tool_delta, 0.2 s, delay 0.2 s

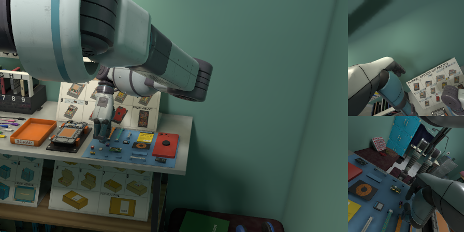R -206 684 1226, 0 100 1, -16 1 -99, 1, tips 24 43 133, 27 75 136, 9 54 93. L -343 198 1368, 0 100 0, -2 0 -100, 119, tips 22 14 152, 30 -130 154, 6 -130 154. Camera 707, 3 42 91, 100 -7 0

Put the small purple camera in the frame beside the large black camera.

R506503511499500501501t500500500i500500500m500500500 L500500500
